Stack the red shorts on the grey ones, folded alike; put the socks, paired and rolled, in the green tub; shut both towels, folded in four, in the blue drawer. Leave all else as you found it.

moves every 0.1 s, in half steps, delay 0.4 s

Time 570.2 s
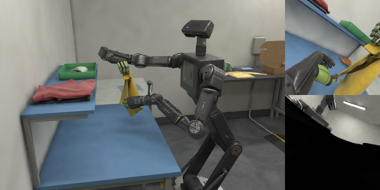C519 R470594645536588470568453444002t518541623i521560625m504557624r487554622l472556609e495586704 L476634624467535588594500535029t515475625i521431625m504431625r488430622l472428609e568648544

L484508533
L485508531
L488506531e480504525
L489506532
L489506532
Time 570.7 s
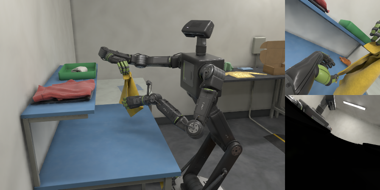C519 R470594645536588470568453444002t518541623i521560625m504557624r487554622l472556609e495586704 L474635627467534588594500535029t515475625i521431625m504431625r488430622l472428609e566648547

L491506530t500499500r500503500l500503500
L499504519t500494499i500502500m500501500
Lt500495500i500504500m500504500r500505500l500505500
L504498501i500504500m500505500
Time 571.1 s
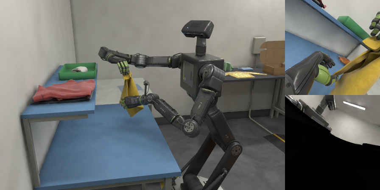C519 R470594645536588470568453444002t518541623i521560625m504557624r487554622l472556609e495586704 L471637634467535588594500535029t515475625i521431625m504431625r488430622l472428609e562650553

L506498499t500498500i500501500m500501500r500504500l501504500
L506498499t500493498i500503499m500501499l501503500
L506498499t500496500i500504500m500505500r500504500l500505500
L504498501t500497500m500504500
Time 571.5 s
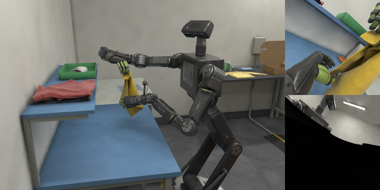C519 R470594645536588470568453444002t518541623i521560625m504557624r487554622l472556609e495586704 L469638639467535588594500535024t515471624i521433625m504432625r488433622l472431609e561651557

L504498501t500499501m500504501r500505500l500504500
L506496502t500497500i500504500m500505500l500503500
Li500504500
Li500501500m500501500
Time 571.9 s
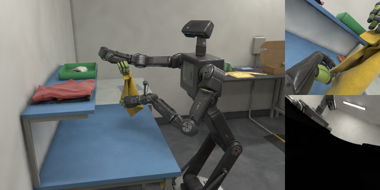C519 R470594645536588470568453444002t518541623i521560625m504557624r487554622l472556609e495586704 L470638639467535588594500535015t515466623i521437625m504435625r488437622l473436609e561651557

Lt500494498i500503499m500501499r500503500l500502500
Lt500498500i500501500m500501500r500505500l500505500
Lt500495498i500503499m500502499
L504498498t501492497i500505498m500503499
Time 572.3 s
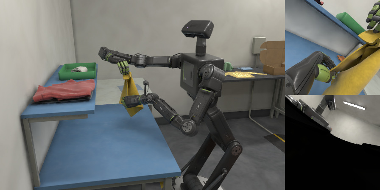C519 R470594645536588470568453444002t518541623i521560625m504557624r487554622l472556609e495586704 L471638639467535588594500535008t515464624i521441625m504442625r488442622l472440609e562652558

Lt501490496i500506498m500503499
hold
hold
hold
